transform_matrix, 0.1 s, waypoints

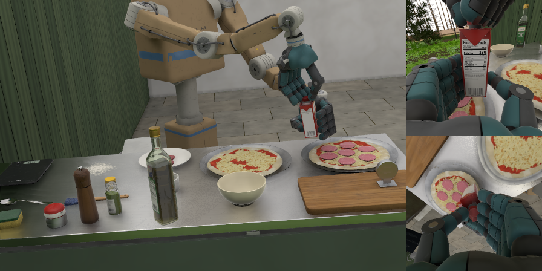R 710 -52 239, 8 13 -99, -99 -6 -9, 18, tips 0 -26 180, 43 18 184, 14 18 184, -14 18 184, -43 18 184. L 718 -25 113, 52 -85 -7, -85 -51 -14, 41, tips 0 38 180, 43 -29 183, 14 -29 183, -14 -29 183, -43 -29 183. Camera 1755 -1454 741, -71 62 -34, 68 73 -10
right matrix: 0.066 -0.994 0.082 0.710 -0.990 -0.056 0.126 -0.052 -0.121 -0.089 -0.989 0.239; gripper: 0.018; thumb: 0.000 -0.026 0.180; index: 0.043 0.018 0.184; middle: 0.014 0.018 0.184; ring: -0.014 0.018 0.184; little: -0.043 0.018 0.184
left matrix: -0.082 -0.852 0.517 0.718 -0.128 -0.506 -0.853 -0.025 0.988 -0.136 -0.067 0.113; gripper: 0.041; thumb: 0.000 0.038 0.180; index: 0.043 -0.029 0.183; middle: 0.014 -0.029 0.183; ring: -0.014 -0.029 0.183; little: -0.043 -0.029 0.183

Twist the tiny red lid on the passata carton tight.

right matrix: 0.057 -0.994 0.090 0.710 -0.991 -0.045 0.125 -0.051 -0.121 -0.096 -0.988 0.237; gripper: 0.016; thumb: 0.000 -0.027 0.180; index: 0.043 0.012 0.184; middle: 0.014 0.018 0.183; ring: -0.014 0.019 0.184; little: -0.043 0.012 0.184
left matrix: -0.084 -0.847 0.525 0.718 -0.126 -0.513 -0.849 -0.025 0.988 -0.138 -0.064 0.114; gripper: 0.027; thumb: 0.000 0.027 0.177; index: 0.043 -0.024 0.182; middle: 0.014 -0.024 0.182; ring: -0.014 -0.024 0.182; little: -0.043 -0.024 0.182
